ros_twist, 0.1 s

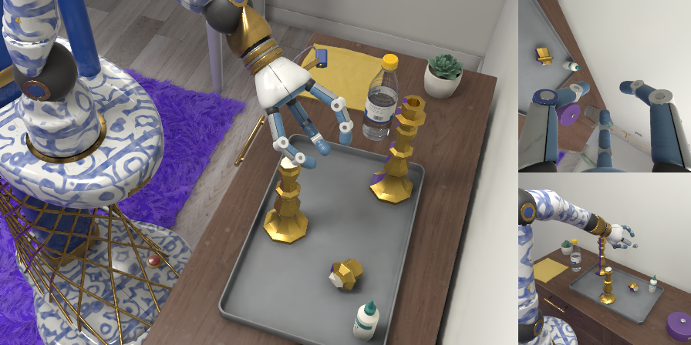R 600 150 1142, 83 -6 -55, 44 -52 73, 52, tips 0 -34 147, 30 17 147, -30 17 146. Base. Camera 939 -371 1835, -42 47 -77, 74 67 0

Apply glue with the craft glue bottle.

twist: {linear: {x: 0.056, y: -0.039, z: -0.182}, angular: {x: 0.68, y: -0.03, z: -0.16}}
gripper: {position: 0.052}
thumb: {thumb_x: 0.000, thumb_y: 0.000, thumb_z: 0.000}
index: {index_x: 0.000, index_y: 0.000, index_z: 0.000}
middle: {middle_x: 0.000, middle_y: 0.000, middle_z: 0.000}
cmd_vel: {linear: {x: 0.000, y: 0.000}, angular: {z: 0.00}}
